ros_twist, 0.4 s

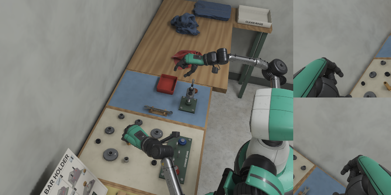R 542 -239 294, 45 14 -88, 84 27 47, 29, tips 15 16 124, 15 77 126, 6 43 75, -10 40 66, -22 39 59. L 545 232 261, 45 -15 -88, -84 27 -47, 30, tips 15 -16 124, 15 -78 126, 6 -44 74, -10 -40 66, -21 -39 60. Base. Camera 189 795 1142, 34 -64 -70, -87 -50 4

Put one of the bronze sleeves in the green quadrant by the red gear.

right_twist: {linear: {x: 0.000, y: 0.000, z: 0.000}, angular: {x: 0.00, y: 0.00, z: 0.00}}
right_gripper: {position: 0.029}
right_thumb: {thumb_x: 0.000, thumb_y: 0.000, thumb_z: 0.000}
right_index: {index_x: 0.000, index_y: 0.000, index_z: 0.000}
right_middle: {middle_x: 0.000, middle_y: 0.000, middle_z: 0.000}
right_ring: {ring_x: 0.000, ring_y: 0.000, ring_z: 0.000}
right_little: {little_x: 0.000, little_y: 0.000, little_z: 0.000}
left_twist: {linear: {x: 0.000, y: 0.000, z: 0.000}, angular: {x: 0.00, y: 0.00, z: 0.00}}
left_gripper: {position: 0.030}
left_thumb: {thumb_x: 0.000, thumb_y: 0.000, thumb_z: 0.000}
left_index: {index_x: 0.000, index_y: 0.000, index_z: 0.000}
left_middle: {middle_x: 0.000, middle_y: 0.000, middle_z: 0.000}
left_ring: {ring_x: 0.000, ring_y: 0.000, ring_z: 0.000}
left_little: {little_x: 0.000, little_y: 0.000, little_z: 0.000}
cmd_vel: {linear: {x: 0.099, y: -0.070}, angular: {z: 0.492}}
